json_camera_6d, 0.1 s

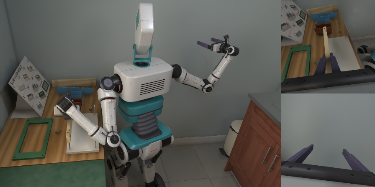R 490 -394 1775, -49 -43 76, 87 -27 41, 128. L -418 142 1406, -17 33 93, 98 -4 19, 18. Base. Camera 1004, 7 -85 -52
{"right": {"position": [0.490, -0.394, 1.775], "rotation": [-0.025, -0.865, -0.501, 0.870, -0.265, 0.415], "gripper": 0.128}, "left": {"position": [-0.418, 0.142, 1.406], "rotation": [-0.097, -0.942, 0.323, 0.981, -0.036, 0.188], "gripper": 0.018}, "base": [0.000, 0.000, 0.000]}

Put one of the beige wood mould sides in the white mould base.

{"right": {"position": [0.490, -0.394, 1.775], "rotation": [-0.025, -0.865, -0.501, 0.870, -0.265, 0.415], "gripper": 0.128}, "left": {"position": [-0.418, 0.141, 1.406], "rotation": [-0.093, -0.944, 0.315, 0.981, -0.033, 0.190], "gripper": 0.000}, "base": [0.000, 0.000, 0.000]}
